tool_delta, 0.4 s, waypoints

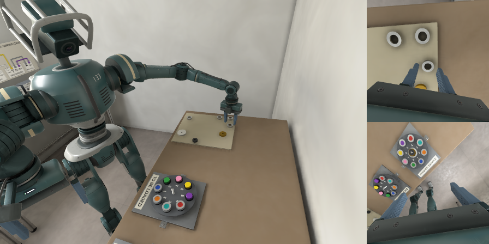R -317 377 229, 0 100 0, -78 0 -62, 110. L 218 637 907, 0 100 0, 82 0 -57, 45. Base. Camera 1542, -5 56 82, 100 9 0

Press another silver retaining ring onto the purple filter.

L500501512500500500500 B500500500
